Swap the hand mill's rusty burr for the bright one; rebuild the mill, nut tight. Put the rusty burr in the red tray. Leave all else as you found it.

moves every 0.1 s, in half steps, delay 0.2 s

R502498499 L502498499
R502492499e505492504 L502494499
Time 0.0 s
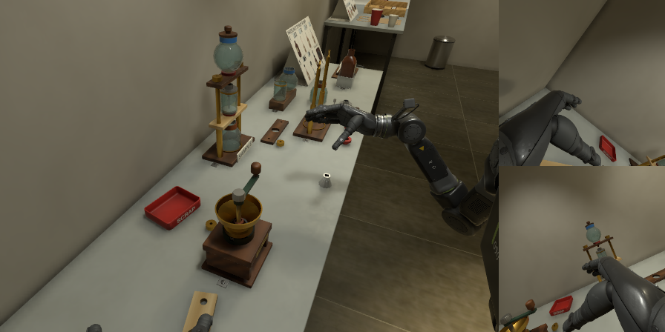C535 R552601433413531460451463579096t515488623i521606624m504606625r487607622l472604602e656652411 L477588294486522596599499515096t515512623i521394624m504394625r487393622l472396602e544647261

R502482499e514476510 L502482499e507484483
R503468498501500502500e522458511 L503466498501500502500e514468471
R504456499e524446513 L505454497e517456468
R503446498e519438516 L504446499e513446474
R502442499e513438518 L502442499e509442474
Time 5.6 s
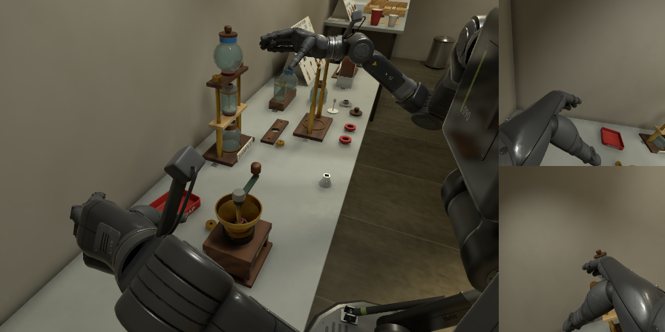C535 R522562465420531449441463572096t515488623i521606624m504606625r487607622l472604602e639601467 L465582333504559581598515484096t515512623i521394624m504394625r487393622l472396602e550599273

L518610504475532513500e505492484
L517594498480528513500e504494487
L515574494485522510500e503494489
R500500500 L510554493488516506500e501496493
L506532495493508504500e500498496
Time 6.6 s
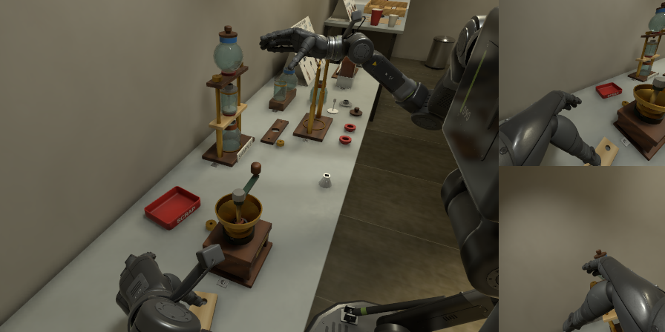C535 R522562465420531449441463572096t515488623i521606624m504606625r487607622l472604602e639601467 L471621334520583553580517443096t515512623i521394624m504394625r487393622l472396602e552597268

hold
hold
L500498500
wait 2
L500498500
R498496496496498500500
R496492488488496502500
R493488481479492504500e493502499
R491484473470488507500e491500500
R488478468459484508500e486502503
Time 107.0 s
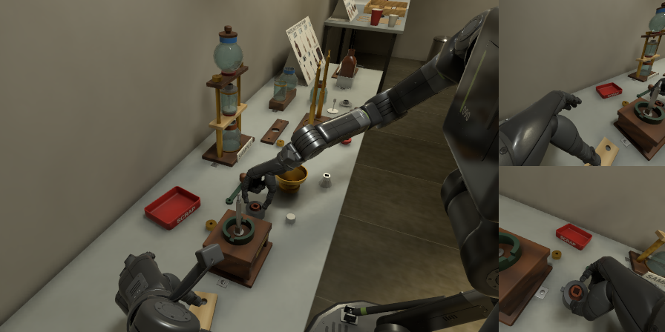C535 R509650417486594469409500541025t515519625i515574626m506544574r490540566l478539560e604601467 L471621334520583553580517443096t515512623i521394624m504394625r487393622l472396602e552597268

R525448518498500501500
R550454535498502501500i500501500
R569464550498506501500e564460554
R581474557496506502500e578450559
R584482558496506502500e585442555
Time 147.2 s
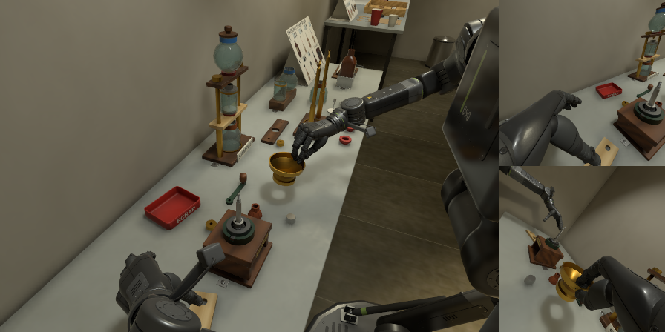C535 R540629441449581471430442459000t514540624i524551625m507554625r490542556l478542551e651578483 L471621334520583553580517443096t515512623i521394624m504394625r487393622l472396602e552597268

R470454446t510542473r500501500
R472458451
R473460453
R471454448e436482511
R469448440e430490505
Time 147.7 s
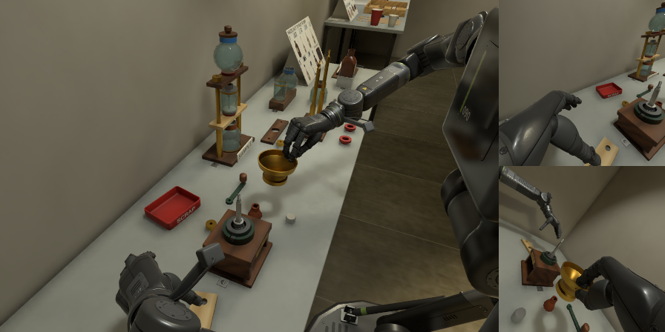C535 R532618427449581471430441460000t514540624i524551626m507554625r490543556l478542551e634568492 L471621334520583553580517443096t515512623i521394624m504394625r487393622l472396602e552597268

R467448436e428496501
R465448437e424498497
R465446437e424500492
R468448438e424500488
R469448440
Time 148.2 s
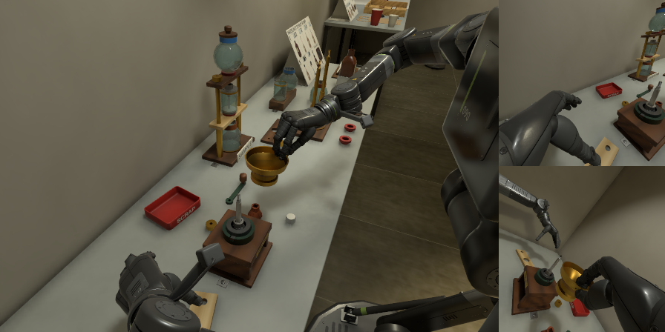C535 R523606412449581471430442459000t514540624i524551626m507554625r490543556l478542551e615565494 L471621334520583553580517443096t515512623i521394624m504394625r487393622l472396602e552597268

R470450441
R475458452
R482470466
R492482484
R500490496
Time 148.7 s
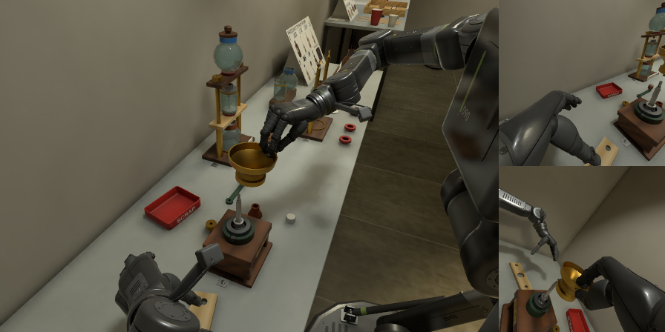C535 R515594396450581471430442459000t514540624i524551626m507554625r490543556l478542551e596565489 L471621334520583553580517443096t515512623i521394624m504394625r487393622l472396602e552597268

hold
hold
Rt511542473m497477484
hold
hold
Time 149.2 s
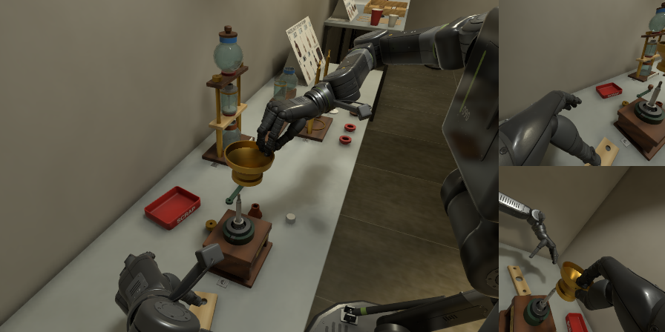C535 R514592394449581471430442459000t514540624i524551626m507554625r490543556l478542551e593565488 L471621334520583553580517443096t515512623i521394624m504394625r487393622l472396602e552597268

hold
hold
R503498501
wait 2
R501496497
R491496482501500497500
R480500465501500493500
R477518460500500491500
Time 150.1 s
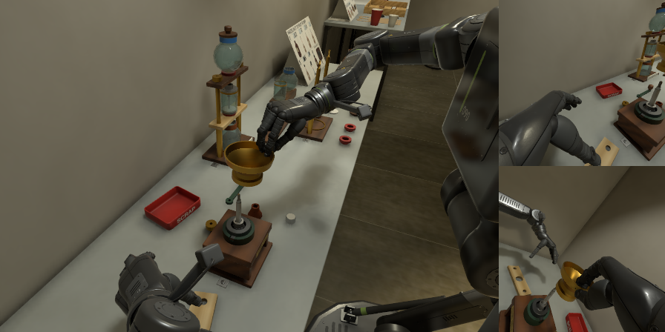C535 R514592394449581471430441459000t515540624i524551626m507554625r490543556l478542551e593565488 L471621334520583553580517443096t515512623i521394624m504394625r487393622l472396602e552597268

R480538465501502493500e459518469
R490554480e484528477
R497562495500500500500e506540486
R504570503
R505566502
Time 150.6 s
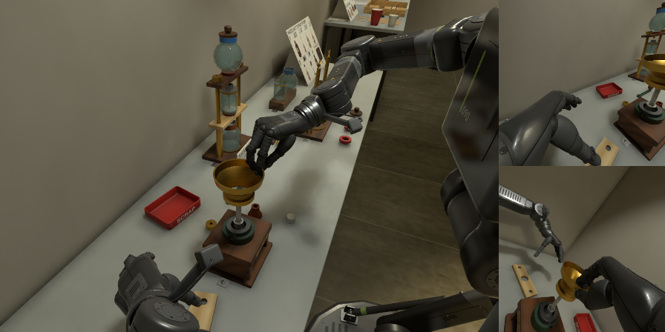C535 R508600386454584472426446459000t515540624i524551626m507554625r490543556l478542551e583568481 L470621333520583553580517443096t515512623i521394624m504394625r487393622l472396602e552597268

R504556500
R503546501
R501532502
R503522501
R503516501
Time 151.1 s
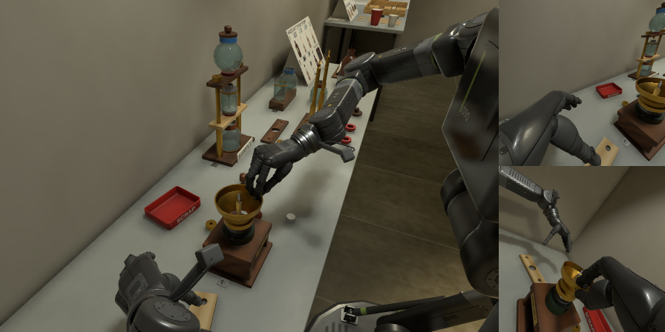C535 R509616386454584472426446459000t515540624i524551626m507554625r490543556l478542551e587580478 L471621334520583553580517443096t515512623i521394624m504394625r487393622l472396602e552597268

R503516501
R501508502
hold
R503498501
hold
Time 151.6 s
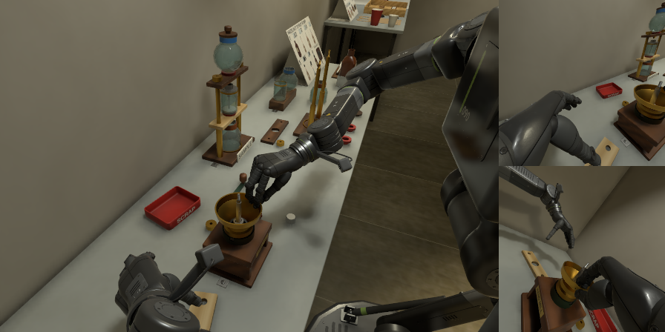C535 R509622386454584471426446459000t515540624i524551626m507554625r490543556l478542551e589583477 L471621334520583553580517443096t515512623i521394624m504394625r487393622l472396602e552597268

R503498501500500500500t508533483i494482491m498482489
Rt503512496i498494498m499494497
Rt500499500i499500500m500501500
Rt500499500i499501500m500501500
Rt500499500i500501500m500501500
Rt500499499i500502499m500502499
